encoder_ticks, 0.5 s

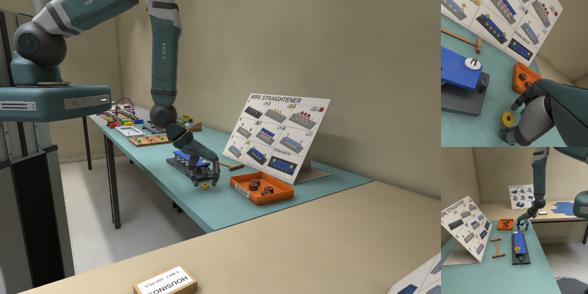R joints -12 53 131 -42 0, 465 101 23, 0 0 -100, 98 21 0, 24, tips 15 20 124, 15 73 126, 6 44 75. Torso joints 730. Base. Camera 631 -689 331, -14 96 -24, 99 15 0
1912,2652,3543,1575,2048,24,15,20,124,15,73,126,6,44,75,730,0,0,2048

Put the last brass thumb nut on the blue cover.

1911,2666,3538,1566,2049,19,15,25,124,15,67,126,6,44,75,730,0,0,2048
